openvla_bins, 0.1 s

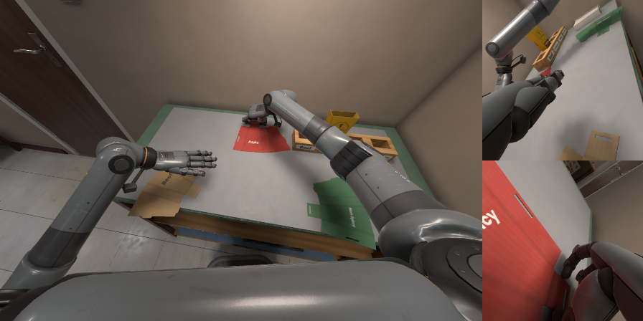R 70 -188 816, 3 28 96, -97 -23 10, 25, tips 16 18 108, 27 75 108, 6 44 66, -13 42 58. L -183 55 563, 15 53 83, -91 40 -9, 28, tips 59 -103 74, 33 -143 96, 6 -153 102, -22 -145 97. Base. Camera 561, 0 -59 -81

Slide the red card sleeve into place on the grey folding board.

129 137 122 114 126 129 25 128 128 128 128 128 128 128 128 128 128 128 128 128 128 128 128 128 128 72 128 128 128 128 128 128 128 128 128 128 128 128 128 128 128
